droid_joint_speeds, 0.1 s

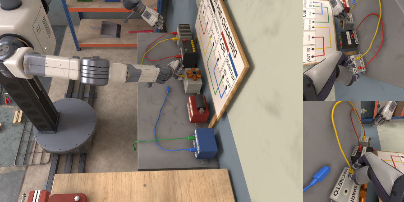R joints 97 17 -135 58 21 18 30, 776 -76 849, 73 5 -68, -6 100 1, 3, tips 15 32 125, 17 56 126, 7 45 63, -10 43 56, -22 42 51. L joints 116 46 -142 98 20 -20 37, 686 281 902, 65 36 -67, -49 87 0, 14, tips 16 -27 124, 15 -67 126, 6 -44 74, -10 -40 66, -21 -39 60. Torso joints 618. Base. Camera 547 -862 1741, 6 57 -82, 100 -5 4

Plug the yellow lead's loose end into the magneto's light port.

[0.00, 0.00, 0.00, 0.00, 0.00, 0.00, 0.00, 1.00, 0.000, 0.000, 0.000, 0.000, 0.000, 0.000, 0.000, 0.000, 0.000, 0.000, 0.000, 0.000, 0.000, 0.000, 0.000, 0.00, 0.00, 0.00, 0.00, 0.00, 0.00, 0.00, 0.86, 0.000, 0.000, 0.000, 0.000, 0.000, 0.000, 0.000, 0.000, 0.000, 0.000, 0.000, 0.000, 0.000, 0.000, 0.000, 0.000, 0.000, 0.000, 0.00]
